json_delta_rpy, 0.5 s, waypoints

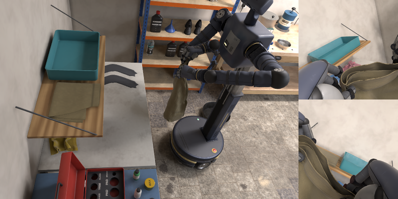R 447 30 1283, 56 13 -82, 83 -19 53, 0, tips 16 35 125, 22 50 126, 3 47 126, -12 47 122, -27 49 109. L 505 151 1287, 0 -49 -87, -72 60 -34, 0, tips 23 -55 118, 21 -71 125, 5 -41 122, -12 -55 122, -27 -87 110. Base. Camera 1114 1092 2204, -28 -62 -73, -95 28 13

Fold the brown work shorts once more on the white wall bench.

{"right": {"thumb": {"thumb_x": 0.0, "thumb_y": 20.0, "thumb_z": -7.0}, "index": {"index_x": -2.6, "index_y": -12.4, "index_z": -4.8}, "middle": {"middle_x": 1.4, "middle_y": -5.5, "middle_z": -2.7}, "ring": {"ring_x": 0.0, "ring_y": 0.9, "ring_z": -0.3}, "little": {"little_x": 0.1, "little_y": 0.1, "little_z": 0.0}}, "left": {"position": {"x": 0.3, "y": 0.1, "z": 0.7}, "rotation": {"roll": -0.1, "pitch": 0.0, "yaw": 0.0}, "thumb": {"thumb_x": -4.0, "thumb_y": -14.9, "thumb_z": -9.2}, "index": {"index_x": 0.2, "index_y": 12.5, "index_z": -3.3}, "middle": {"middle_x": 0.7, "middle_y": 4.3, "middle_z": -2.5}, "ring": {"ring_x": -0.2, "ring_y": -0.6, "ring_z": -0.1}, "little": {"little_x": -0.3, "little_y": -0.8, "little_z": 0.1}}, "base": {"forward": 0.2, "left": 0.0, "turn_left": 0.0}}
